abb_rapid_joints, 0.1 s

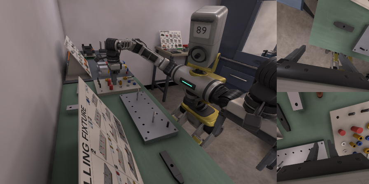R joints 125 39 -108 83 -64 98 -133, 475 -217 98, 0 1 -100, -9 -100 -1, 30. L joints 162 69 -130 99 -63 115 -152, 336 391 154, 0 0 -100, 0 -100 0, 110. Torso joints 240. Base. Camera 702 474 449, -43 -75 -50, -88 47 6
T_ROB_R: MoveAbsJ [125.3,39.0,-108.1,83.4,-63.6,98.0,-132.6], vmax, fine, tool0;
T_ROB_R: g_MoveTo 30.5;
T_ROB_L: MoveAbsJ [161.8,69.0,-129.5,99.1,-63.0,115.0,-152.3], vmax, fine, tool0;
T_ROB_L: g_MoveTo 110.0;
Set_torso [239.7];
Set_base [0.0,0.0,0.0];

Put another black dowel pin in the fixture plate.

T_ROB_R: MoveAbsJ [124.6,41.8,-109.6,77.1,-66.3,99.9,-141.6], vmax, fine, tool0;
T_ROB_L: MoveAbsJ [161.8,68.9,-129.5,99.0,-62.9,115.1,-152.3], vmax, fine, tool0;
Set_base [-0.2,0.0,0.0];
